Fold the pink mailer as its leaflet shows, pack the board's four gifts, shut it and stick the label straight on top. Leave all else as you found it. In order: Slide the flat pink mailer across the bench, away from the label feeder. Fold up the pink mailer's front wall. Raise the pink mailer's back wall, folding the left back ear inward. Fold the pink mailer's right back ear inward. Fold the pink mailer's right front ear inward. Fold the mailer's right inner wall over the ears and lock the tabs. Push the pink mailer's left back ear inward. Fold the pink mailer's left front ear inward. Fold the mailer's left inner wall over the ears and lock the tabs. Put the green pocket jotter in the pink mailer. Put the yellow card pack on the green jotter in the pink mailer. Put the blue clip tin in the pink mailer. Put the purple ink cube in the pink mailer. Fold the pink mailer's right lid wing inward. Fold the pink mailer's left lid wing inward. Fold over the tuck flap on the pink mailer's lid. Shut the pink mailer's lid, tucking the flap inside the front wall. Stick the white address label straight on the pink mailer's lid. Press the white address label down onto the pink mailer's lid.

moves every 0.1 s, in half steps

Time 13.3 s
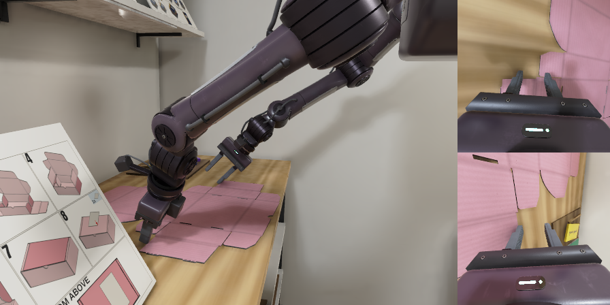C512 R488580529432573506430432522045e602493542 L460582427469585542529466590045e529484352

R539506487499492497500 L565504482500492496500
R542504487501492498500 L569504479501494498500
R542504487501492498500e517492514 L569504479501494498500
R539504487499494497500 L564504481499494497500
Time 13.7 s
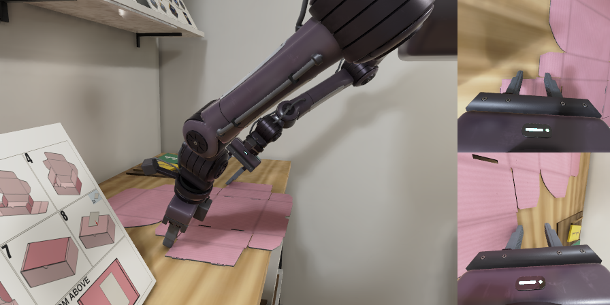C512 R495580526432573503428433518045e607491545 L473582423467585541524466591044e535482343

R524504493499496497500 L543504489499496497500
R510504499
R496496503 L499496502
R489482503 L489482503
